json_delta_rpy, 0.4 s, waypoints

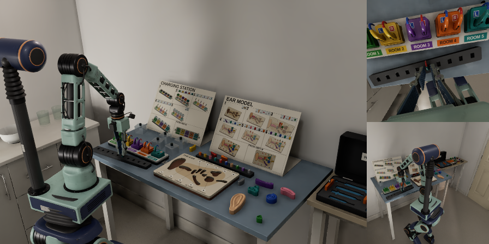R 372 28 51, -1 0 -100, -16 -99 0, 18. Base. Camera -1003 -1048 935, 81 42 -40, 44 -90 -5

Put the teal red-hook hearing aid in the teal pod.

{"arm": {"position": {"x": -1.0, "y": -0.1, "z": -1.7}, "rotation": {"roll": 0.1, "pitch": -0.5, "yaw": 0.0}, "grip": 0.00}}
